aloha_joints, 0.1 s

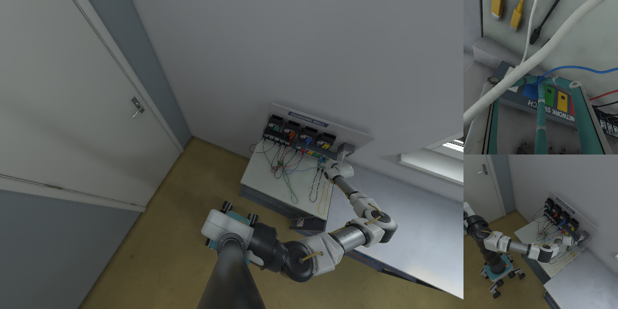R joints 82 53 -121 77 75 -17 -55, 740 -416 830, 56 16 -81, -13 99 11, 4, tips 0 -14 196, 3 4 199, -3 4 200. Torso joints 439. Base. Camera 34 15 1942, 38 18 -91, 41 -91 -1
[1.424, 0.923, -2.115, 1.346, 1.318, -0.297, -0.967, 0.02, 0.000, -0.014, 0.196, 0.003, 0.004, 0.199, -0.003, 0.004, 0.200, 0.439, 0.000, 0.000, 0.000]

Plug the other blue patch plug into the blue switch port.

[1.416, 0.894, -2.083, 1.285, 1.507, -0.300, -1.138, 0.49, 0.000, 0.027, 0.175, -0.051, -0.030, 0.154, 0.052, -0.030, 0.154, 0.439, 0.000, 0.000, 0.000]
